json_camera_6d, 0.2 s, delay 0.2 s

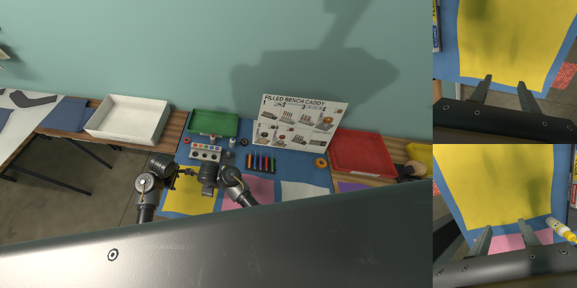R -28 213 761, 0 52 86, 17 -84 51, 53. L -201 186 777, 0 51 86, -17 85 -50, 52. Camera 845, 0 -51 -86
{"right": {"position": [-0.028, 0.213, 0.761], "rotation": [-0.985, -0.148, 0.089, 0.173, -0.844, 0.507], "gripper": 0.053}, "left": {"position": [-0.201, 0.186, 0.777], "rotation": [0.985, 0.148, -0.092, -0.174, 0.847, -0.502], "gripper": 0.052}}

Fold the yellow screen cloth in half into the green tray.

{"right": {"position": [-0.031, 0.224, 0.780], "rotation": [-0.985, -0.150, 0.090, 0.175, -0.844, 0.507], "gripper": 0.053}, "left": {"position": [-0.203, 0.197, 0.796], "rotation": [0.985, 0.146, -0.091, -0.172, 0.847, -0.502], "gripper": 0.052}}
